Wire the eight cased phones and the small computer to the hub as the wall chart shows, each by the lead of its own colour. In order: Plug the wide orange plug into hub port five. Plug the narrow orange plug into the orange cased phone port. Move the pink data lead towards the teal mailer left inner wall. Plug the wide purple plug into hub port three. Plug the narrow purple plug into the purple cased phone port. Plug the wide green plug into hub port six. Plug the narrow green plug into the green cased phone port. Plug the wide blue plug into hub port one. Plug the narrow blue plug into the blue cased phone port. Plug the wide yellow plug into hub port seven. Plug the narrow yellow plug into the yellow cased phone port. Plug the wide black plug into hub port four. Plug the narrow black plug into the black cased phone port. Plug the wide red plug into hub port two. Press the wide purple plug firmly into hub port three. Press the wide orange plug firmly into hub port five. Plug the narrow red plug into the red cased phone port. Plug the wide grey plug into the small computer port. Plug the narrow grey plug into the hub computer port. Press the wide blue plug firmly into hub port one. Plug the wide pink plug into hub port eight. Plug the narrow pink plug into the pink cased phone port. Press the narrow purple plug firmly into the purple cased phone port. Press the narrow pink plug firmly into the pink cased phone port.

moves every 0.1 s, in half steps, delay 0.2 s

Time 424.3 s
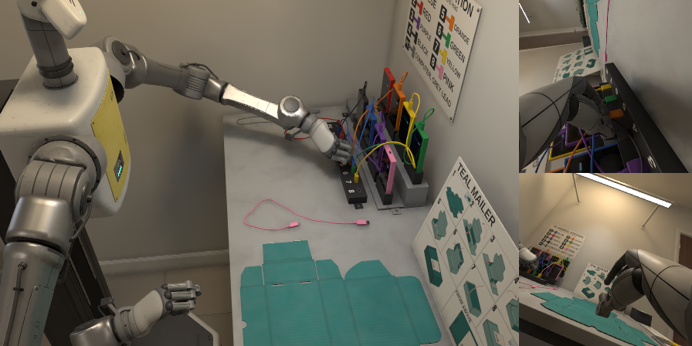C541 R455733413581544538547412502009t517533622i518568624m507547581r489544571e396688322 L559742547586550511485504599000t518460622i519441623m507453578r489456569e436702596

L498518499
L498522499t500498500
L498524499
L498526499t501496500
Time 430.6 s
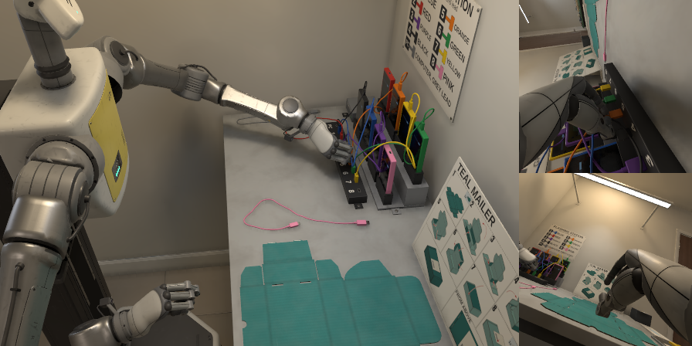C541 R455733413581544538547412502009t517533622i518568624m507547581r489544571e396688322 L559743547586550511485503599000t518460623i519437624m507453580r489456571e435702596

Lt500503500i500499500
Lt500503500
Lt500502500i500501500
L496498500
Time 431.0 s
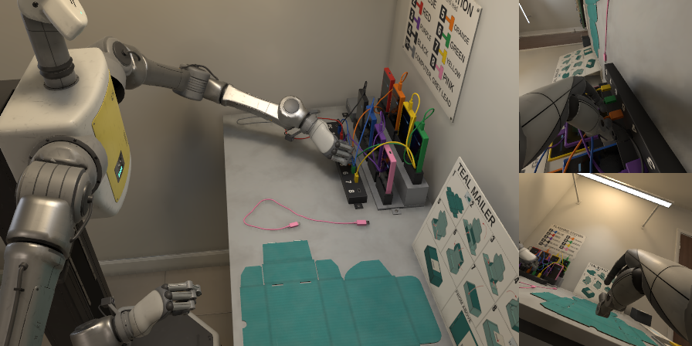C541 R455733413581544538547412502009t517533622i518568624m507547581r489544571e396688322 L559742547586550511485503599006t517465623i518432624m507453580r489456571e435703596

L487492499
L477486498502502501500
L464482501508510502500
L457480507516522503500
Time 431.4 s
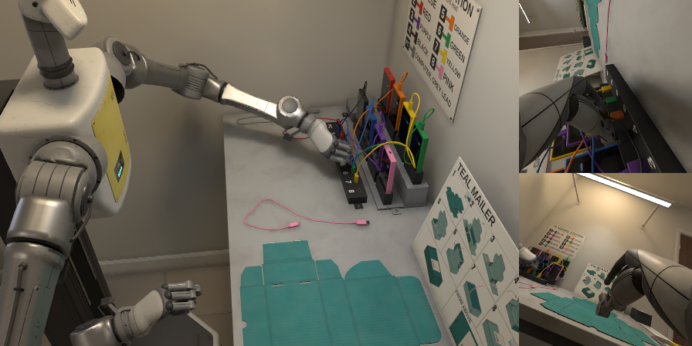C541 R455733413581544538547412502009t517533622i518568624m507547581r489544571e396688322 L558742547586551511485503599007t517466623i518433624m507453580r489456571e435702597

L459486516526534506500
L464492525536544508500t500499499
L465496532540548508500
L467500538540548508500
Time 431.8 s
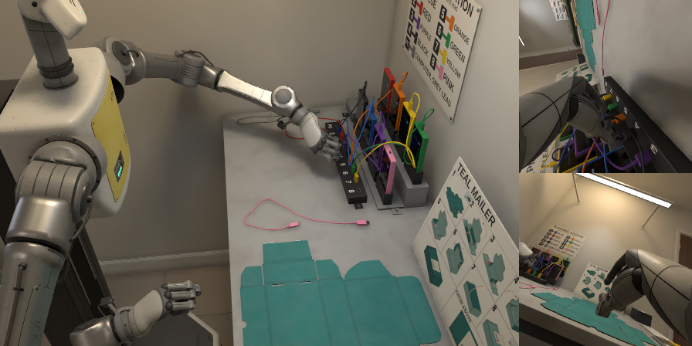C541 R455733414581544538547412502009t517533622i518568624m507547581r489544571e396688322 L549739549585552501508485598008t517467623i518433624m507453580r489456571e433692605

L470502541540548508500
L473504543543548507500
L475506544542548509500
L479506545540548510500
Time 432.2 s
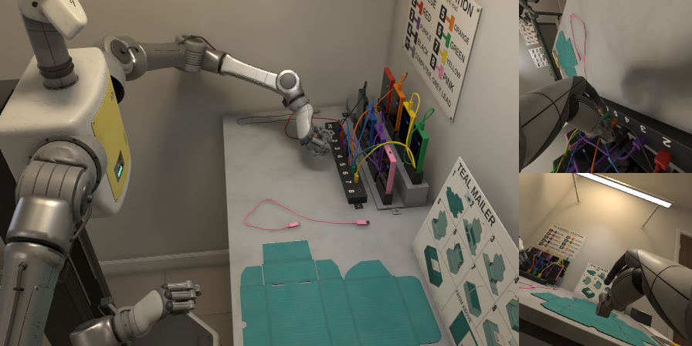C541 R455733414581544538547412502009t517533622i518568624m507547581r489544571e396688322 L542739557581558489541458581007t517466622i518433624m507453580r489456571e436681609

L481506546539550511500
L481506546539550511500
L483506545538550513500
L485508546537550515500
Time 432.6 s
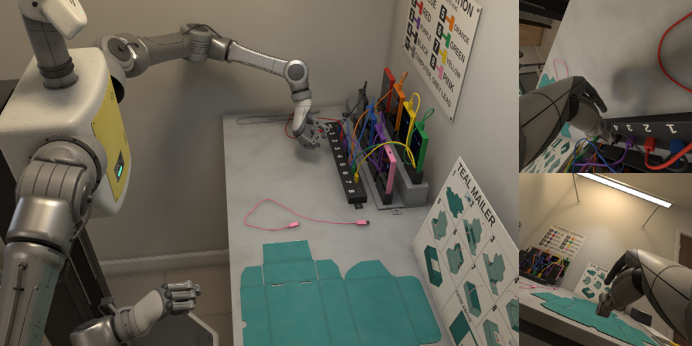C541 R455733414581544538547412502009t517533622i518568624m507547581r489544571e396688322 L537741566571567479568443547007t517466622i518433624m507453580r489456571e442673609

L487508547536552517500
L490508546536550517500
L494508546537550520500
L494508546536550521500
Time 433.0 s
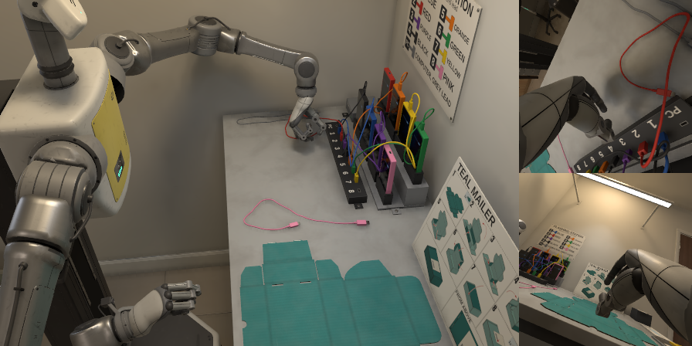C541 R455733414581544538547412502009t517533622i518568624m507547581r489544571e396688322 L534744576554580474583445503007t517466622i518433624m507453580r489456571e450667606

L499508546536548523500
L502510543535548525500
L505512542536548528500
L508514539536546528500
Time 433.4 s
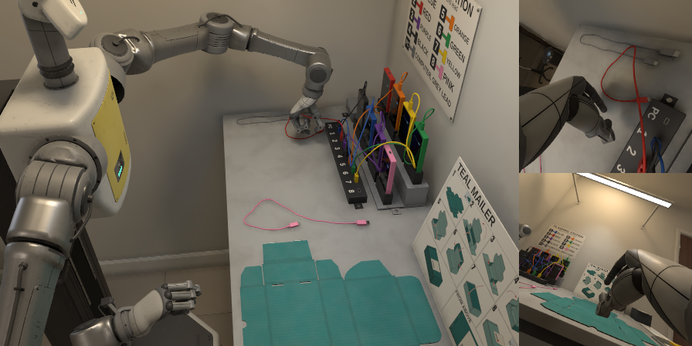C541 R455733414581544538547412502009t517533622i518568624m507547581r489544571e396688322 L533747586531593480584463461007t517466622i518433624m507453580r489456571e460663599

L512512532535542525500
L514510526530536521500
L512508517524528515500
L508504511518520513500
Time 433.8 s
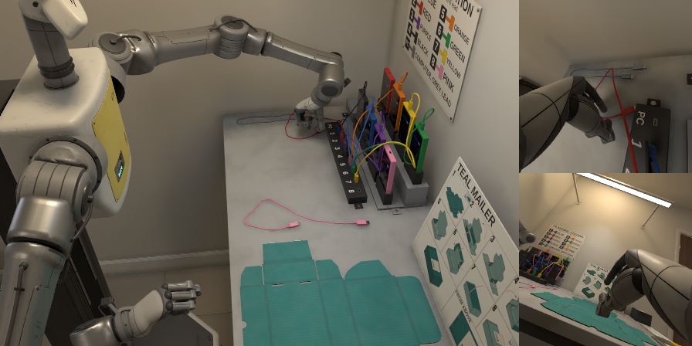C541 R455733413581544538547412502009t517533622i518568624m507547581r489544571e396688322 L534750594510599496572490431007t517466622i518433624m507453580r489456571e470663589

L505500504510512507500
hold
hold
hold
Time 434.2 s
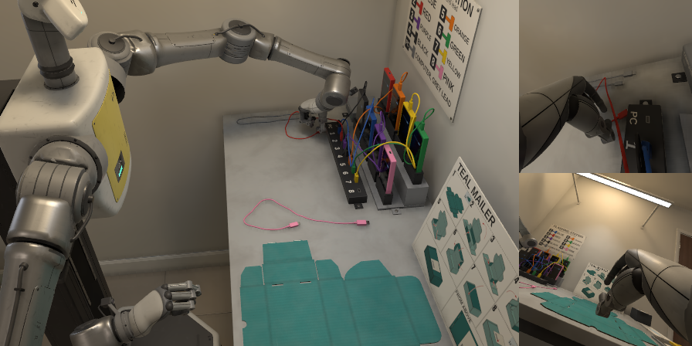C541 R455733413581544538547412502009t517533622i518568624m507547581r489544571e396688322 L535751596504600503565500424007t517466622i518433624m507453580r489456571e473663585

hold
L508512506
L516526514500498500500
L514530513
L506526505
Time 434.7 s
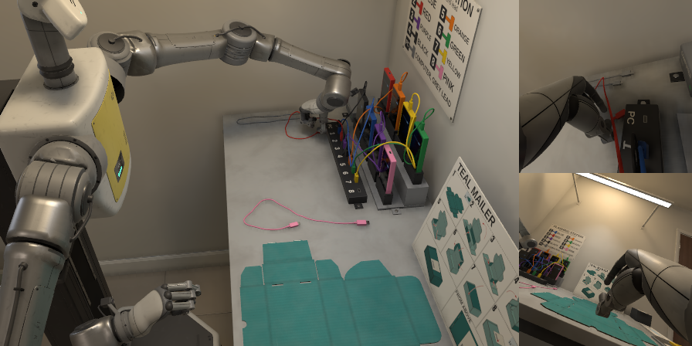C541 R455733413581544538547412502009t517533622i518568624m507547581r489544571e396688322 L536753596504600503565500424007t517466622i518433624m507453580r489456571e474664584

L502524501
L499524502
L500522500
Lt500501501
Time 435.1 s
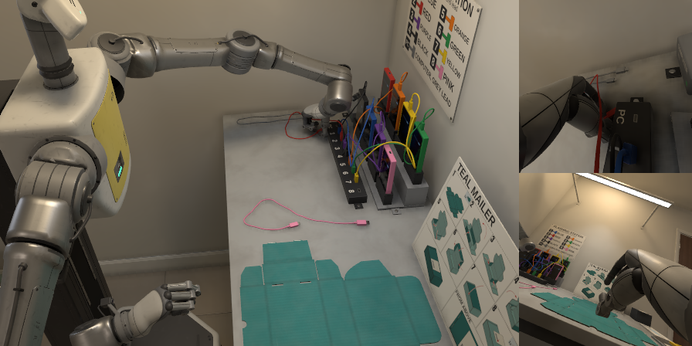C541 R455733413581544538547412502009t517533622i518568624m507547581r489544571e396688322 L538758598504600503566500425006t517465621i519434622m507453580r489456571e476669578

Lt500497500i500502500m500500499r500500499
Lt501490497i502509497m500500497r500500497
Lt501482494i503517493m500500496
Lt503473489i505524487r500500497
